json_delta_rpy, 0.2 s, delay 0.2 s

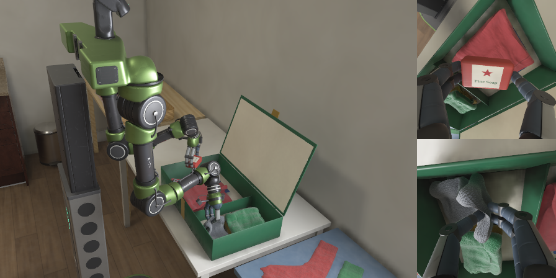R 402 -171 88, -6 0 -100, 1 100 0, 2, tips 0 -10 144, 12 10 146, -12 9 146. L 445 124 233, 0 0 -100, 73 68 0, 83, tips 0 51 146, 12 -49 147, -12 -49 146. Base. Camera -251 -1275 1185, 43 77 -47, 89 -46 5

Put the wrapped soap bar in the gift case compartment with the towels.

{"right": {"position": {"x": 0.3, "y": 5.2, "z": -7.7}, "grip": 0.00}, "left": {"grip": 0.54}}
